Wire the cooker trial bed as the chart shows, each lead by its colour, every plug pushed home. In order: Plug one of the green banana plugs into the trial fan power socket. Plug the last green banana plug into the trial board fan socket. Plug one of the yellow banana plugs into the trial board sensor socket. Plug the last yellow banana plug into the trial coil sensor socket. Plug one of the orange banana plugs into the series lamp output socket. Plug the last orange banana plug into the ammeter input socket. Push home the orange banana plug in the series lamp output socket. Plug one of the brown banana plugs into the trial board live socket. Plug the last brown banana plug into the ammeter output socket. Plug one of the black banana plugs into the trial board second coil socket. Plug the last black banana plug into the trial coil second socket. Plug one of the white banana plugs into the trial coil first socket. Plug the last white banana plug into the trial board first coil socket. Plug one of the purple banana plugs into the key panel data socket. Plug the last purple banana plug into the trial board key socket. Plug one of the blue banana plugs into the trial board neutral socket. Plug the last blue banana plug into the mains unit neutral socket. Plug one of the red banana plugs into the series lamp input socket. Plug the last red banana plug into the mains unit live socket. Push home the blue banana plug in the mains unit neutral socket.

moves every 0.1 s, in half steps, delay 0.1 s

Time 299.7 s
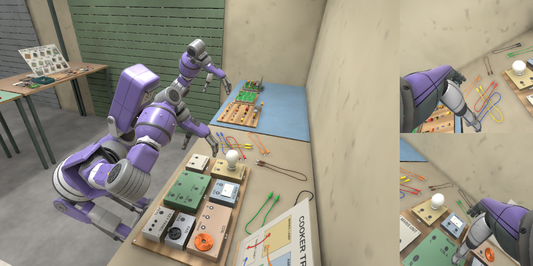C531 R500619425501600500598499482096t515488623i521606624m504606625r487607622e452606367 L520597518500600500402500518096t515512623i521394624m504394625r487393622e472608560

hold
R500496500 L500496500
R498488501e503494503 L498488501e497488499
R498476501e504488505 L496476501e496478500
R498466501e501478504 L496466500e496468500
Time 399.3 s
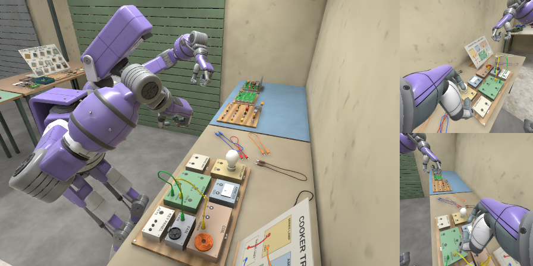C531 R480583402482593532587500550013t517527606i517567608m507544574r490540566e417582344 L498582496472593476436500577014t517473606i517433607m506456574r490460566e453572577

B501511472
B502517456
B502520450
R502500502 B502518455
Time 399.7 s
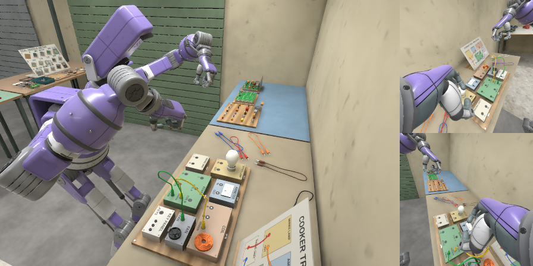C531 R475583398485593534591500541013t517527606i517567608m507544574r490540566e408582346 L501582490469593479444500583014t517473606i517433607m506456574r490460566e462572575

B501512469
hold
hold
hold
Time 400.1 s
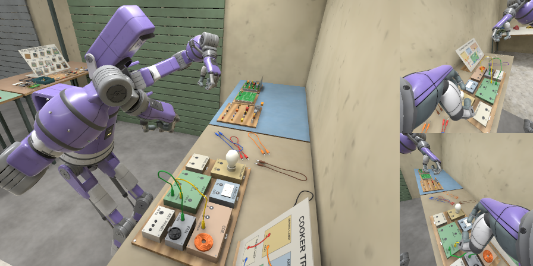C531 R471583396487593535594500534013t517527606i517567608m507544574r490540566e398582350 L504583485468593481450500587014t517473606i517433607m506456574r490460566e474572572

hold
hold
hold
hold
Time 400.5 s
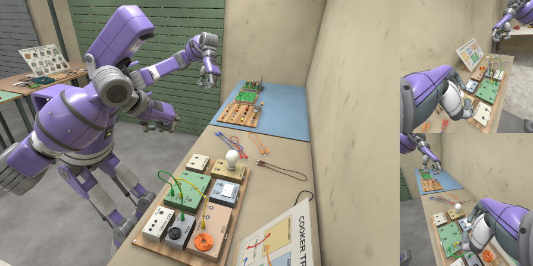C531 R471583396487593535594500534013t517527606i517567608m507544574r490540566e398582349 L504582485468593481450500587014t517473606i517433607m506456574r490460566e473572572

R512514515 L515512510502496499500t500499500i500501500
R527530532 L533526524504490499500t500495500i500505500
R539542547 L549538535506486498500
R545550554 L558544538507484496500t500497500i500502500
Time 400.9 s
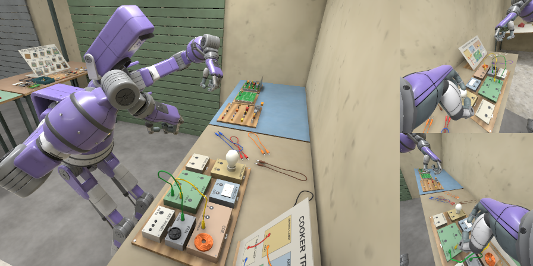C531 R476588402487593535594500534013t517527606i517567608m507544574r490540566e403584350 L510587490470594482445498583008t517469607i518436608m506456574r490460566e472574574

R551558561 L565550543507480496500t500499499i500502499m500500499r500500499
R554560564 L570552546509478496500t500502500i500502500m500500501
R555560568 L571554547509476496500t500501500m500501500
R555560566e556518524 L570556546509476496500t501497498i501505498m500500498r500500498
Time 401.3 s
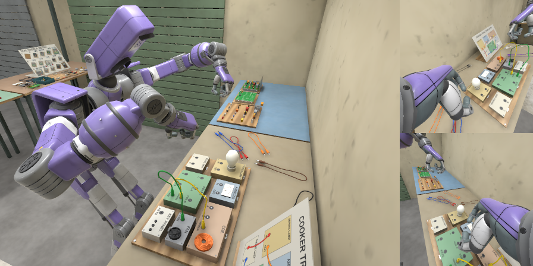C531 R486600414487593535594500535013t517527606i517567608m507544574r490540566e411588353 L523597498474595483434496575007t518469606i518438608m506457574r490460566e472576575

R555562568e557522528 L570558546511474495500t500499500i500501500m500499500r500500501
R555562566e558526532 L570558544513474494500t500496499i500504499m500500499r500500499
R555564566e559526536 L571560543513472494500t500500501i500498501m500500502r500500501
R552558563e553522538 L569558542513470493500
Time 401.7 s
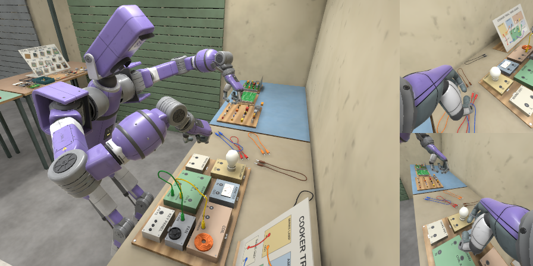C531 R498613428487593535594500535013t517527606i517567608m507544574r490540566e424593359 L539610508480597487420492560003t518467605i518441607m506457573r490460565e472579574

R548552556 L567560540513468493500
R541542545 L564560539513468494500
R533536537 L563562535515468494500e518502483
R524526529 L560560532514468492500
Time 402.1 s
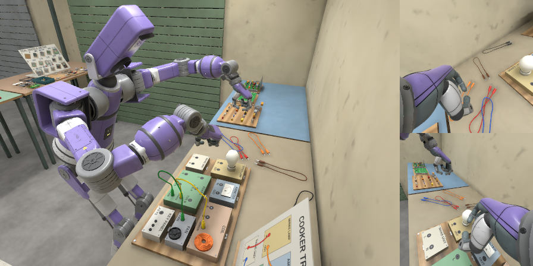C531 R508624440487593535594500535013t517527606i517567608m507544574r490540566e435598367 L554623517487599492408491539005t518467606i518438608m506457574r490460566e475581572

R513514517 L555558529513466493500
L551560528513466493500
L545560523514468492500
L543560522515468494500
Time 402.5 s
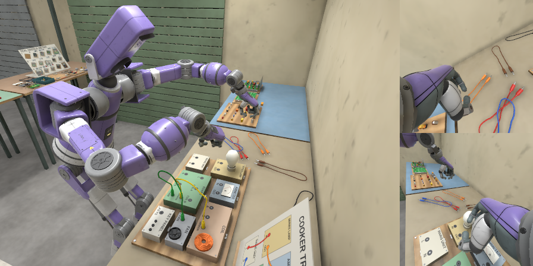C531 R511626443487593535594500535013t517527606i517567608m507544574r490540566e438600370 L566636524492600500401492515005t518467606i518438608m506457574r490460566e480582567

L541560520513466494500
L538562519513466493500
L534564518514468492500
L529566515513472494500e528522451
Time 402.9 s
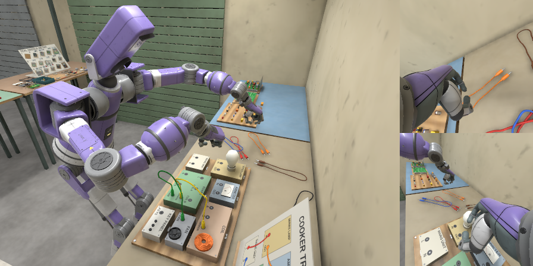C531 R511626443487593535594500535013t517527606i517567608m507544574r490540566e438600370 L574650529495600508401496490005t518467606i518438608m506457574r490460566e486587559

L521570509509480496500
L512566505505488497500
L503558503
L502542499
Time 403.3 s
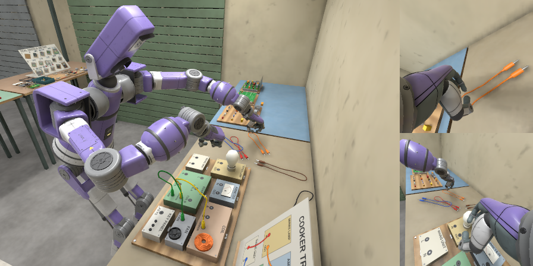C531 R511626443487593535594500535013t517527606i517567608m507544574r490540566e438600370 L578664532496599514403500476005t518467606i518438608m506457574r490460566e490592550

L500524500
hold
L499500498
hold
hold
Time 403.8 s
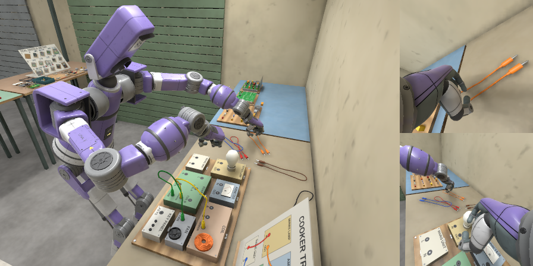C531 R511626443487593535594500535013t517527606i517567608m507544574r490540566e438600370 L578668531497599514403500477005t518467606i518438608m506457574r490460566e491596548

L502516501
L504532501
L504536501
L502528501
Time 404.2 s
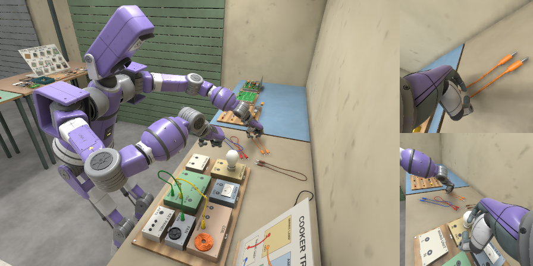C531 R511626443487593535594500535013t517527606i517567608m507544574r490540566e438600370 L579673532496599514403500477005t518467606i518438608m506457574r490460566e491597547

L500524500
L500518500
L500512500
hold
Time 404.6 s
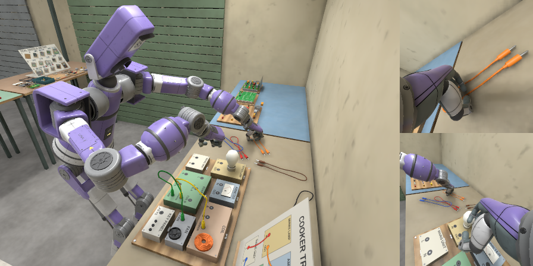C531 R511626443487593535594500535013t517527606i517567608m507544574r490540566e438599370 L579677532497599514403500477005t518467606i519439607m506457574r490460566e491601545

Li499499501
hold
Lt500498500i500501501
Lt499495500i500504501
hold
Lt500497500i500504501
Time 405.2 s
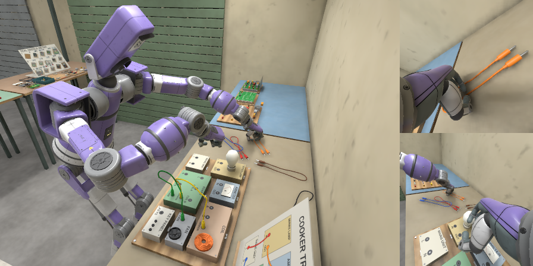C531 R511626443487593535594500535013t517527606i517567608m507544574r490540566e438600370 L579677532497599514403501477003t518465606i518440607m506457574r490460566e491601545

Li500504500
Li500504500
Lt500499500i501505500
Lt500498500
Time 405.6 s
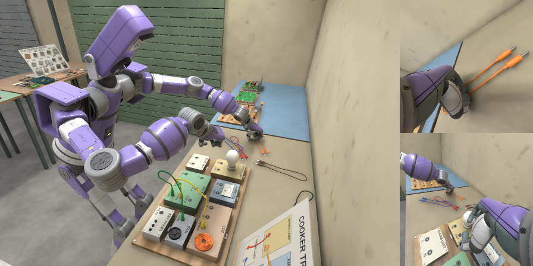C531 R511626443487593535594500535013t517527606i517567608m507544574r490540566e438600370 L579677532497599514403501476000t518462606i519443607m506457574r490460566e491601545

Lt500497500i501504500
Lt500497500i500504500
Lt500496500i500504500
Li500504500
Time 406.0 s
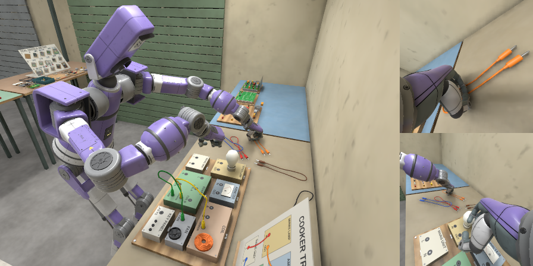C531 R511626443487593535594500535013t517527606i517567608m507544574r490540566e438600370 L579677532497599514403501476000t517460606i519446608m506457574r490460566e491601545

Lt500496500i500501500
Lt501498498i501503498
Lt501494496i501507496m500500497r500499498
Lt501491494i502510494r500500497
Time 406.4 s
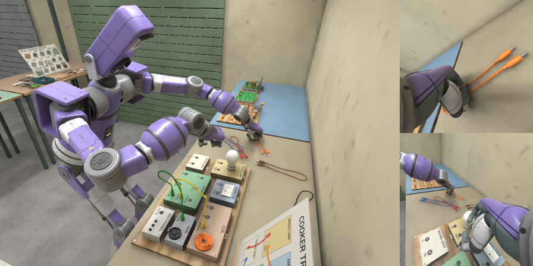C531 R510626443487593535594500535013t517527606i517567608m507544574r490540566e438600370 L579677532497599514403501477000t517459606i519446608m506457574r490460565e491601545

Lm500500497
Lm500500497r500500497
L498506499m500500497r500500497
L498498499m500500497
L498490499m500500497r500500497
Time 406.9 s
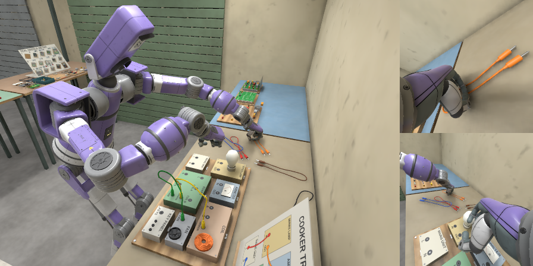C531 R511626443487593535594500535013t517527606i517567608m507544574r490540566e438600370 L579677532497599514403501476000t517459606i519446608m506456570r490460561e491601545

L500480500m500500497
L500474500t501492495i501509495m500500497r500499497e502478506
L500474500t501495497i501506497m500500497e500480506
L501476502t501496497i501505497e502484506
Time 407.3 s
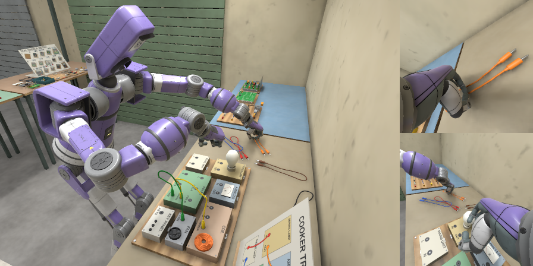C531 R511626443487593535594500535013t517527606i517567608m507544574r490540566e438599370 L579673531497599514403500477000t517460607i519447608m506456565r490459558e491597546

R500502500 L500488500m500499498r500499499e499494504
Lr500498499
L500500500m500499500
hold
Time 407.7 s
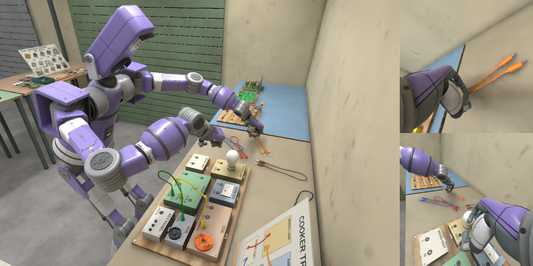C531 R511627443487593535594500535013t517527606i517567608m507544574r490540566e438600370 L579670532497599514403500477000t517460606i519447608m506456563r490458556e491596547

hold
hold
hold
L500494500
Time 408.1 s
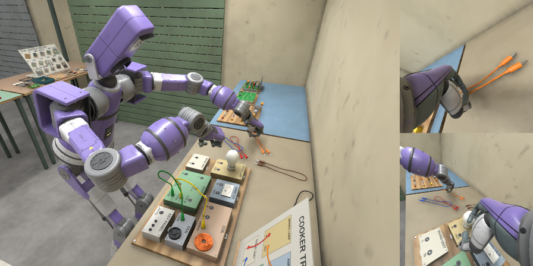C531 R511626443487593535594500535013t517527606i517567608m507544574r490540566e438600370 L579670532497599514403500477000t517460606i519447608m506455564r490457556e491596547

L500484500
L498474501500504500500
L498464501498508501500
L498454499498510501500
